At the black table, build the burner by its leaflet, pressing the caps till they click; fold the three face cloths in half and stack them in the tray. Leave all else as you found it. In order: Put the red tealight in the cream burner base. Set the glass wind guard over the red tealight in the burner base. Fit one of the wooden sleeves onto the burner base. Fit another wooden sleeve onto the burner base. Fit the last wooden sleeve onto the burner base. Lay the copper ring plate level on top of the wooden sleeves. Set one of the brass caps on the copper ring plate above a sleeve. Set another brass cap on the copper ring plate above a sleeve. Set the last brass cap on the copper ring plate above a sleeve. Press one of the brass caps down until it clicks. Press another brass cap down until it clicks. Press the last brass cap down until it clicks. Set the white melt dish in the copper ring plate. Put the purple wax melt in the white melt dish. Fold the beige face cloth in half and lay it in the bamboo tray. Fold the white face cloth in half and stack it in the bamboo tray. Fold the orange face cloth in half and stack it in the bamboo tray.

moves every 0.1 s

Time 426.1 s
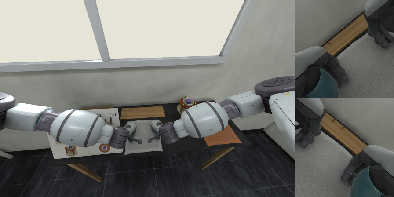C542 R515669340500600502476498597046t521524653i530590654m506592654e623560321 L473669335499600501492501400048t521476653i530408655m506408654e369561302 E495542

Rt502520496i500489498m500494499 Lt502479496i500512498m500507498
Rt502519496i500490498m500494499 L500502501m500506499
Rt501516497i500491498m500493499 Lt501488498i500508499m500506499
R500502500t500507499 L500502500t500496500
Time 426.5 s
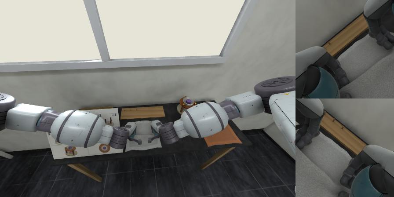C542 R515669340500600502476498597015t523545649i530578652m506584653e623560320 L473669335499600502492502400017t523455650i530419653m506417653e369562301 E495542

Rt500500501i500498500 L499503499t500501501i500502500m500503500
Rt499496502i500500501m499498501 Lt499504502m500502501
R501503500t499494502i500501501 Lt499506502i500499501
Rt499493502i500502501 Lt499507502
Ri500502501
Rt499493502m500500501 L500504499t499506502
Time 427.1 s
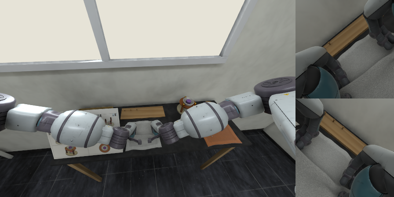C542 R515669341500600502476498597017t522542651i530578653m506581654e623560320 L473669335499600502492502400019t522458651i530420654m506418654e369562301 E495542

Rt499493502i500502501 Lt499506502i500498501
Rt499492502i500504501m500502501 L499503499t499508502i500497501m500499501
Rt500491502i500506501m500503501 Lt499510502i500496501m500497501
Rt500490502i500506501 Lt499511502i500495501
Rt500490502i500506501m500504501 Lt499511502m500497501
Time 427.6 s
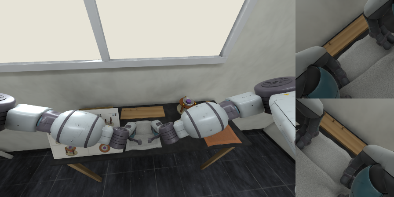C542 R515669341500600502476498597023t522538652i530582654m506582654e623560320 L473669335499600502492502400023t522461652i530418654m506417654e369562301 E495542

Rt500489502i500505501 L500503500t500512502i500495501
Rt499489502i500505501m500504501 Lt500513502i500495501m500496501
R501503500t499488502m499505501 L499503500t500513501m500496500
Rt499488502 Lt500513501i500495500
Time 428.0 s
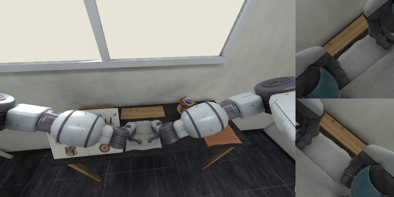C542 R515669341500600502476498597028t522535653i530584655m506584654e623560320 L473669335499600502492502400030t521466652i530416655m506416654e369562301 E495542

Rt499487501i500504500 Lt500512501
R500503499t500497500i499500500m500501500 L500502500t500504501i500499500m500499500
Rt500504500i500497500m500499500 Lt500494500i500506500m500502500
Rt501510499i500493499m500497500 L500503499t501485497i500511498m500505499
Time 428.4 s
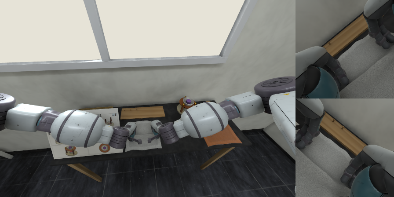C542 R515669341500600502476498597031t521533653i530585655m505585654e623560320 L473669335499600501492501400032t521467653i530417655m506415654e369562301 E495542

Rt501516497i500489498m501495499 Lt502477494i500516496m500507498
R501503500t502521494i500487496m501493498 Lt503477494i500514496m500508498
Ri500490497m500493498 Lt502487496
Rt501506498i500496499m500496499 Lt500496499i500505499
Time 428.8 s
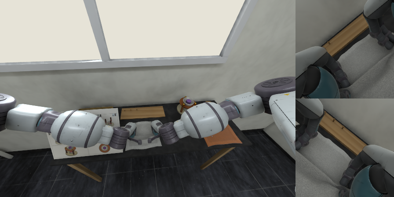C542 R515669340500600502476498597007t523549649i530575652m506579653e623560320 L473669335499600502492502400004t523450649i530428652m506423652e369562301 E495542

Rt500500501i500499500m500499500 L499502500t500500501i500502500m500501501
R500502499t500497502i500500501m500500501 Lt499503502i500500501m500500501
R500503500t499496502i500501501 L499503500t499505502i500499501m500500501
Rt499495502 Lt499506502
R501504500t499495502 Lt499506502i500498501m500500501
